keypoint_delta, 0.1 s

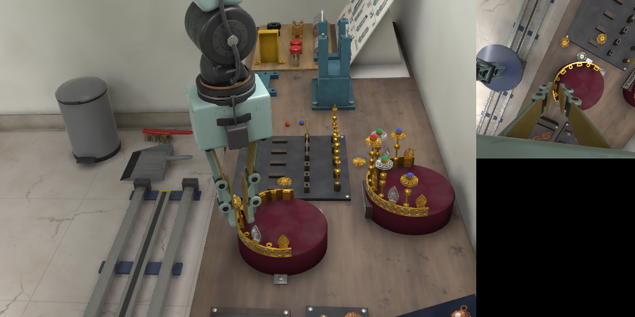R -47 627 743, 0 100 0, 98 -1 22, 18. Camera 730, -5 57 82, 100 8 0

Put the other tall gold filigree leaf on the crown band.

R502475502499499500499499500
